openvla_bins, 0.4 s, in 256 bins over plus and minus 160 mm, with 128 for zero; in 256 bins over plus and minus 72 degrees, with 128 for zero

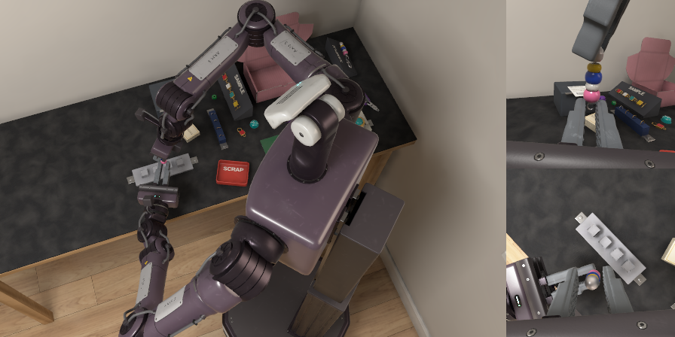R -265 -46 1480, -35 35 87, 32 -83 46, 27. L -263 -8 1537, 9 -91 40, 100 9 -2, 11. Base. Camera 1521, 2 -45 -90

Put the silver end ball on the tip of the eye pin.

129 128 129 129 124 126 62 126 128 128 128 124 130 0 128 128 128
